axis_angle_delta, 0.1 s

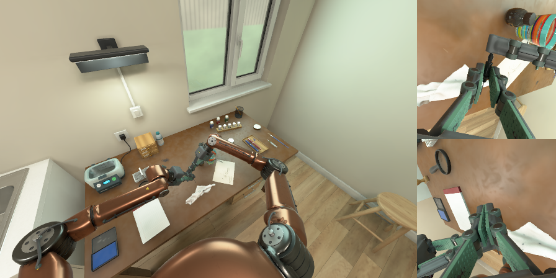R 620 -206 852, -1 72 -69, 1 -69 -72, 0. L 572 -191 857, 6 -64 -76, -1 -76 64, 12. Camera 135 -44 1625, 61 -38 -70, -53 -85 0

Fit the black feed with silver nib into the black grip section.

right position: 0.3 0.0 0.1; rotation: 0.02 -0.80 -0.60 0.7; gripper: 0.0
left position: -0.4 -0.1 -0.1; rotation: 0.12 0.76 -0.64 0.6; gripper: 0.0
